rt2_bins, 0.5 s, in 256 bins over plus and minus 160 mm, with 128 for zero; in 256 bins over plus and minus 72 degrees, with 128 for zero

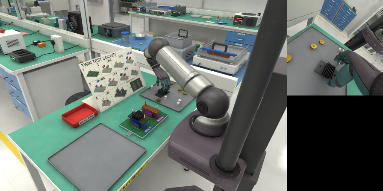R 486 -344 61, 0 0 -100, -99 11 0, 67, tips 15 6 125, 21 88 125, 4 87 125, -12 87 122, -27 90 109. Base. Camera -96 616 680, 52 -67 -53, -79 -62 1

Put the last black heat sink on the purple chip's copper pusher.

0 129 128 117 128 128 128 79 128 128 128 128 128 128 128 128 128 128 128 128 128 128 128 128 128 128
